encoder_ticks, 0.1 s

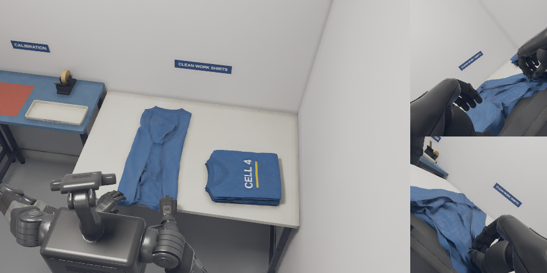R joints -6 31 -38 117 -36 -38 60, 400 -117 826, 54 11 -83, 81 18 55, 0, tips 16 43 122, 20 57 125, 3 57 125, -13 52 122, -28 54 110. L joints 51 47 -115 127 -51 -70 107, 344 75 872, 59 -26 -77, -70 32 -64, 50, tips 15 -14 125, 21 -79 125, 4 -79 125, -13 -80 122, -28 -81 110. Torso joints 349. Base. Camera -537 -375 2444, 65 6 -76, 14 -99 4
1974,2400,1616,3379,1636,1615,2736,0,16,43,122,20,57,125,3,57,125,-13,52,122,-28,54,110,2631,2582,734,3490,1469,1251,3262,50,15,-14,125,21,-79,125,4,-79,125,-13,-80,122,-28,-81,110,349,0,0,2048

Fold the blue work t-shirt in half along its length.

1923,2369,1650,3386,1529,1671,2781,0,18,67,110,20,41,119,4,50,121,-13,52,122,-28,54,110,2631,2582,734,3490,1469,1251,3262,50,15,-15,125,21,-79,125,4,-79,125,-13,-80,122,-28,-82,110,349,0,0,2048
